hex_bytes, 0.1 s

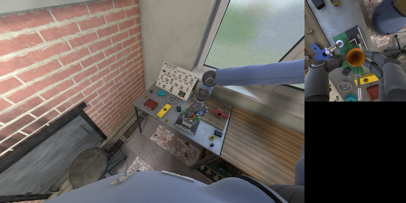R 315 725 458, -1 100 -1, -88 -1 -48, 45, tips 0 -34 176, 15 34 178, -15 34 178. Base. Head 2 50. Camera 1674, 0 77 64, 100 0 0

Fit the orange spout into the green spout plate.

800800819800800800CCC800800800800800800800800800800800800800800
